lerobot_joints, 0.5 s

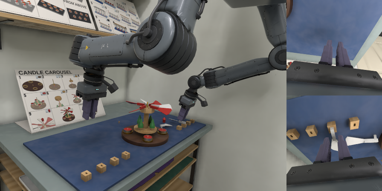R joints -29 1 0 101 -3 -56 2, 297 -251 908, 28 0 -96, -2 100 0, 22. L joints -1 16 -3 94 -60 -73 66, 419 254 990, 18 0 -98, 0 100 0, 15. Torso joints 718. Base. Camera -136 644 1203, 61 -77 -19, -77 -63 7
{"right_j1.pos": -28.7, "right_j2.pos": 1.4, "right_j3.pos": 0.2, "right_j4.pos": 101.0, "right_j5.pos": -2.6, "right_j6.pos": -56.3, "right_j7.pos": 2.1, "right_grip.pos": 23, "left_j1.pos": -1.1, "left_j2.pos": 15.6, "left_j3.pos": -3.5, "left_j4.pos": 94.0, "left_j5.pos": -60.2, "left_j6.pos": -73.3, "left_j7.pos": 65.7, "left_grip.pos": 16, "t1.pos": 717.9, "forward.pos": 0.0, "left.pos": 0.0, "turn_left.pos": 0.0}

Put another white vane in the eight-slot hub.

{"right_j1.pos": -27.4, "right_j2.pos": 1.5, "right_j3.pos": 0.0, "right_j4.pos": 98.1, "right_j5.pos": -2.3, "right_j6.pos": -54.6, "right_j7.pos": 2.1, "right_grip.pos": 0, "left_j1.pos": -1.1, "left_j2.pos": 15.5, "left_j3.pos": -3.4, "left_j4.pos": 94.0, "left_j5.pos": -60.3, "left_j6.pos": -73.3, "left_j7.pos": 65.7, "left_grip.pos": 16, "t1.pos": 718.0, "forward.pos": 0.1, "left.pos": 0.0, "turn_left.pos": 0.0}
